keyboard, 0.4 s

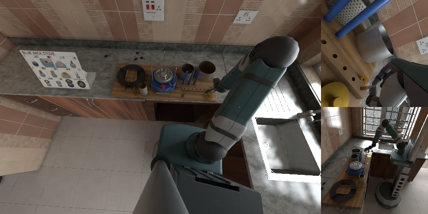R 448 752 488, 34 94 2, 10 -5 99, 0, tips 17 34 106, 19 54 108, 7 44 70. Base. Head 12 67. Camera 831, 0 92 39, 100 0 0

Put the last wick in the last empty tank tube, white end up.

> a46 r46 s7 q4 thumb 1 1 0 index 1 -1 0
